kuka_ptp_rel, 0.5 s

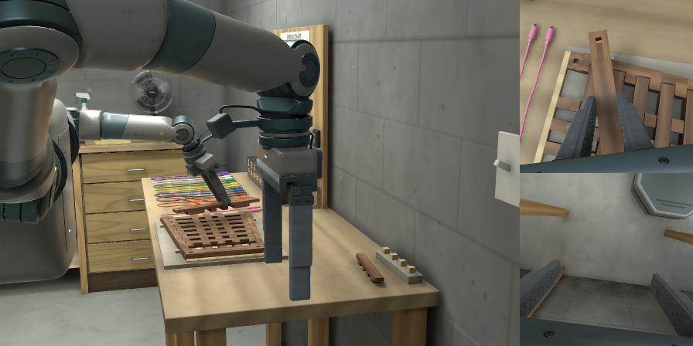R joints -12 120 18 123 -62 78 -142, 428 -422 264, 0 0 -100, 0 100 0, 128. L joints 108 96 -113 100 -106 58 28, 519 717 91, 47 16 -87, 32 -95 0, 29. Torso joints 710. Base. Camera 235 -1193 550, 20 96 -19, 98 -21 -1

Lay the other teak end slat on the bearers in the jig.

L: PTP_REL {A1 -0.07, A2 -0.29, A3 -3.62, A4 -17.29, A5 22.37, A6 -4.33, A7 -39.49}
L: GRIP(0.2)
